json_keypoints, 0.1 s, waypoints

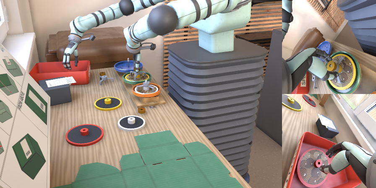R 618 -241 71, -1 0 -100, 72 69 -1, 36, tips 13 15 104, 20 63 105, 5 63 105. L 342 -56 87, 1 1 -100, 22 98 1, 38, tips 13 -14 104, 21 -64 105, 5 -65 105. Base. Camera 671 1127 529, -25 -87 -42, -96 29 -2
{"right": {"points": [618.7, -240.5, 190.9, 597.6, -259.7, 71.0, 637.9, -221.3, 70.7], "thumb": [12.9, 14.9, 104.3], "index": [19.9, 63.0, 104.9], "middle": [5.3, 63.3, 105.1]}, "left": {"points": [340.7, -57.4, 206.9, 348.1, -28.0, 87.3, 335.5, -84.1, 86.6], "thumb": [12.8, -14.4, 104.0], "index": [20.6, -64.5, 105.2], "middle": [5.3, -64.5, 105.0]}, "base": [0.0, 0.0, 0.000]}

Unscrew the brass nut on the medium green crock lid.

{"right": {"points": [618.1, -239.8, 191.0, 597.6, -259.9, 71.1, 637.8, -220.4, 70.9], "thumb": [13.0, 14.9, 104.1], "index": [19.9, 63.4, 104.9], "middle": [5.3, 63.1, 105.1]}, "left": {"points": [341.8, -57.5, 208.5, 363.6, -37.4, 88.6, 320.1, -77.0, 88.4], "thumb": [12.9, -14.3, 103.9], "index": [20.6, -65.2, 105.2], "middle": [5.2, -65.2, 105.5]}, "base": [0.3, 0.1, 0.000]}
